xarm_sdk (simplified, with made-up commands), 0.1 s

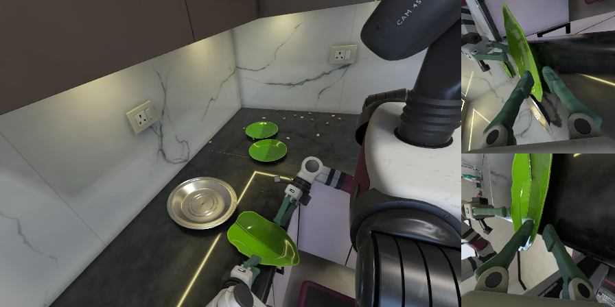R 290 -54 33, 30 76 -58, -21 -53 -82, 18. L 316 118 34, 1 -82 -57, -1 57 -82, 18. Camera 163 363 642, 45 -68 -58, -88 -45 -15
right.set_servo_cartesian([289.6, -53.6, 33.2, -125.1, 0.1, -21.8])
right.set_gripper_position(153)
left.set_servo_cartesian([316.2, 117.7, 33.7, -124.9, -0.2, -178.9])
left.set_gripper_position(153)

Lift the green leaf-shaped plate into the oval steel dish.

right.set_servo_cartesian([296.9, -36.4, 27.9, -125.2, 0.1, -21.8])
left.set_servo_cartesian([315.7, 100.0, 28.3, -125.1, -0.2, -178.5])
